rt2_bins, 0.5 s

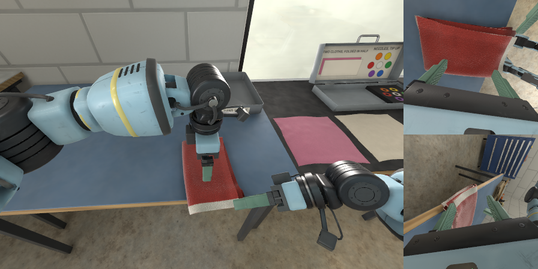R 368 -116 861, 10 86 -51, -38 51 77, 70. L 480 -33 886, 0 0 -100, -100 1 0, 100. Base. Head -4 45. Camera 217 -6 1243, 71 -5 -71, -7 -100 0

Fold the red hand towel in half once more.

0 129 130 116 127 127 129 93 128 128 128 128 128 128 23 128 128 128 128 128
